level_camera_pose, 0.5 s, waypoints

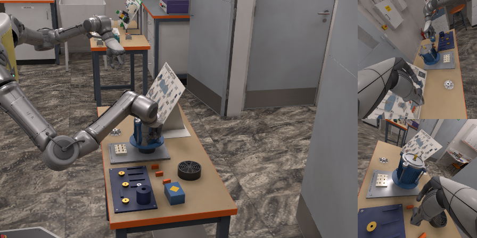R -100 810 1471, -13 99 2, 39 4 92, 9, tips 17 33 122, 18 69 124, 7 47 80, -11 43 71. L -293 655 1947, 0 100 0, -78 0 63, 8, tips 17 -34 123, 18 -68 124, 7 -47 80, -11 -44 71. Base. Camera 963, 2 43 90, 100 -4 0
R475703618487599502539504592009t500500500i500500500m500500500r500500500 L427664737500600500422500563008t500500500i500500500m500500500r500500500 B500500500

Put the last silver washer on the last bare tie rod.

R468728591494600505546498589008 L427664737500600500422500563007t499500500
